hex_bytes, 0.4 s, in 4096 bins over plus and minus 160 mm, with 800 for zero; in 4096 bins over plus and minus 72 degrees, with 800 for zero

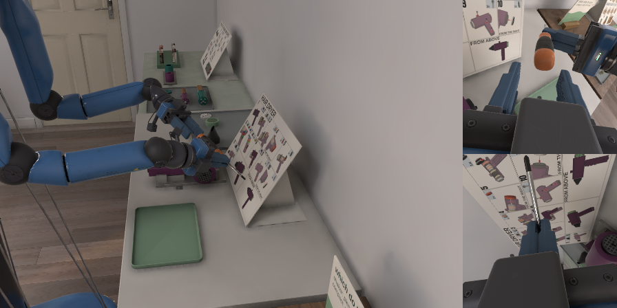R -18 600 1028, 73 42 54, -47 88 -5, 5. L -113 564 1132, 65 38 -66, -55 -36 -75, 50. Base. Camera 802, 0 49 87, 100 -1 0

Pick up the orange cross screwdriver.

800800800800800800FFF87682BA487E384A820785800800800
